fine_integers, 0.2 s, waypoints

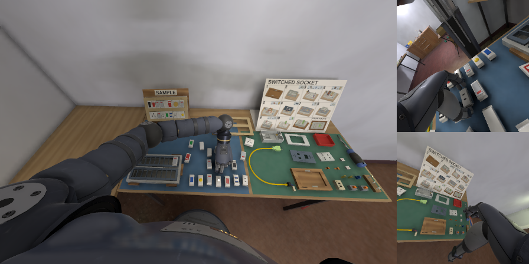R 360 -470 351, 0 0 -100, 97 -25 0, 96, tips 15 -12 123, 21 106 124, 4 106 125, -13 107 122, -28 104 102. L 407 -17 30, 0 0 -100, 98 21 0, 53, tips 15 -13 125, 24 -81 125, 7 -81 125, -10 -40 66, -21 -40 60. Base. Camera 122 17 656, 59 14 -80, 23 -97 0
35980,-47002,35117,24781,19285,15,9600,1495,-1203,12306,2111,10565,12424,395,10633,12532,-1254,10668,12163,-2815,10436,10223,40709,-1682,2972,-19741,-24431,-1,5281,1498,-1288,12473,2428,-8083,12533,670,-8054,12544,-1014,-4001,6615,-2118,-3952,5963,0,0,0

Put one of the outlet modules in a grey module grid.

35988,-47018,35103,24783,19284,13,9600,1492,-1200,12307,2112,10562,12425,393,10631,12533,-1256,10666,12164,-2816,10434,10224,40728,-1691,3000,-19740,-24437,-8,4346,1498,-1788,12473,2328,-7583,12533,670,-7554,12544,-1019,-3984,6569,-2169,-3948,5896,0,1,0
